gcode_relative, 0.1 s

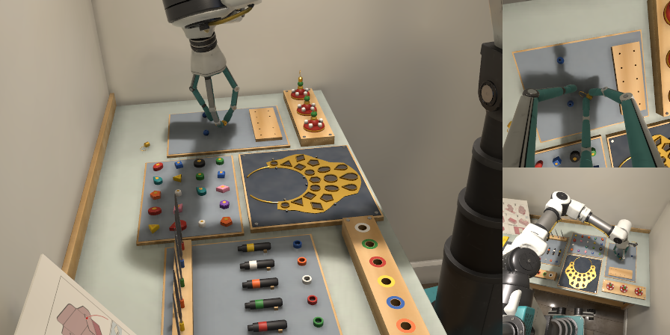R -427 -486 37, -12 14 -98, 77 64 0, 22, tips 0 -29 199, 10 7 200, -10 6 200. Base. Camera 787 -716 658, -83 21 -53, 27 96 -4

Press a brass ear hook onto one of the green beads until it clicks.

G91 G1 X-0.8 Y0.1 Z1.3 A1.9 B4.5 C-6.3 S6.7
